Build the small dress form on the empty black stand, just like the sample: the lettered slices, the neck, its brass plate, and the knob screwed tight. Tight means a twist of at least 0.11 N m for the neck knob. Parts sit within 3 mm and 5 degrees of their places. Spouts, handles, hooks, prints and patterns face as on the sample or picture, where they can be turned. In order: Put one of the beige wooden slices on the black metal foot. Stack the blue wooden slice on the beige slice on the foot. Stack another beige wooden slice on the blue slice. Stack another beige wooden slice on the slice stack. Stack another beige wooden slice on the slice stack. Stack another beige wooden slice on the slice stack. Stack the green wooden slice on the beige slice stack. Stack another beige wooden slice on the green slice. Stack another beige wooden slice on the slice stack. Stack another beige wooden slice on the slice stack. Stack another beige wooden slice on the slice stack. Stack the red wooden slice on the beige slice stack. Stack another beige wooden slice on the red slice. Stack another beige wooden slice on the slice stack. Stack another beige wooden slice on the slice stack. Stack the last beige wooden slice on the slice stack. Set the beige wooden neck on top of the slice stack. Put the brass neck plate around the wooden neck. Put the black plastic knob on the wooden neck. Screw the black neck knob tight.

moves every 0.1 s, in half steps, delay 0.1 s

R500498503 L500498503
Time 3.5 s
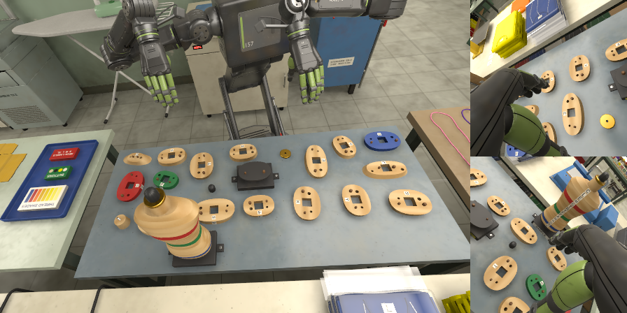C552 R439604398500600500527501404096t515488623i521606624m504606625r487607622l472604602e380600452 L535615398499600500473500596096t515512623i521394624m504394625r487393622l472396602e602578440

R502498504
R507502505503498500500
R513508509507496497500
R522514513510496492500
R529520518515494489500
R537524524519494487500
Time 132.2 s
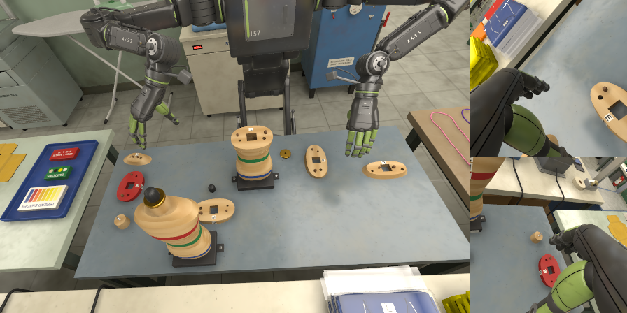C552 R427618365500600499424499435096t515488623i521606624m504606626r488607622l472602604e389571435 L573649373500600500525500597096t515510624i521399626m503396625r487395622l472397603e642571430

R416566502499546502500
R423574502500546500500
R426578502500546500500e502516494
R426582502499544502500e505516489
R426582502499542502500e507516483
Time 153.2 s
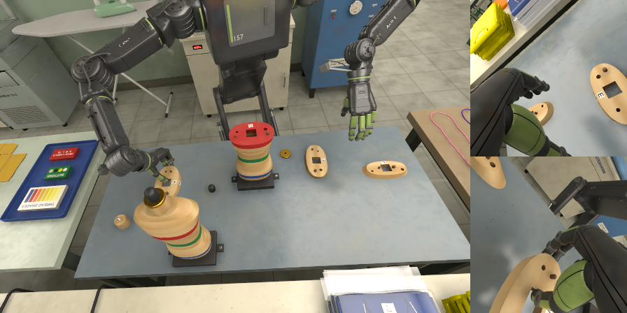C552 R421664363526596494500506600047t515516624i524577625m506579625r490543556l478542551e384588403 L577649389501600500500500600096t515510624i521399626m503396625r487395622l472397603e629570461

R502516504
R502536504
R503544502
R502540501499498502500
R500522503
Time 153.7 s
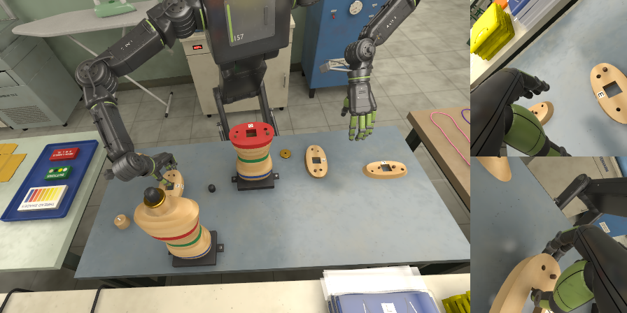C552 R422672364526596494499506600047t515516624i524577625m506579625r490543556l478542551e386592402 L577649389501600500500500600096t515510624i521399626m503396625r487395622l472397603e629570461

hold
hold
hold
R502498501
R500508503
R499524504496502502500
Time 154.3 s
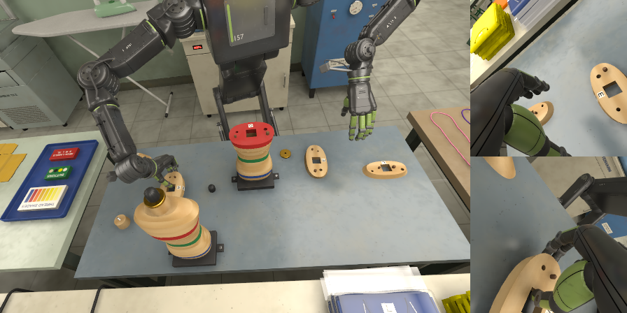C552 R422673364525597494499506600047t515516624i524577625m506579625r490543556l478542551e386592401 L577649389501600500500500600096t515510624i521399626m503396625r487395622l472397603e629570461

R498530506t503526494i498487497m500488497
R499528504499500502500
R499518502
R500508503t503528494i498486498m500487497
R500508503t503529493i499485498m500486497
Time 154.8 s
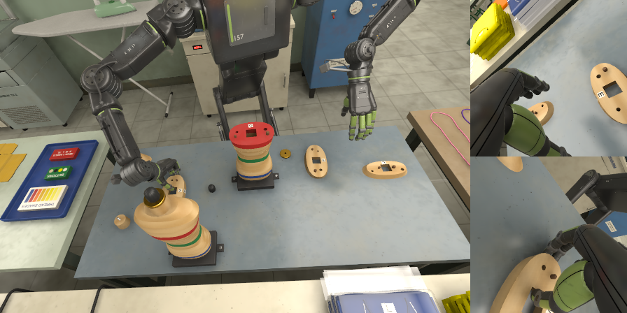C552 R421679364524597493499508600047t515516624i523578625m506579625r490543556l478542551e388595401 L577649389500600500500500600096t515510624i521399626m503396625r487395622l472397603e629570461

hold
hold
R500502503t501515498i499493500m500493499
R500496503t500499500i499500500m500499500
Rt500498500i500502500m500502500
Rt500496500i500504500m500504500
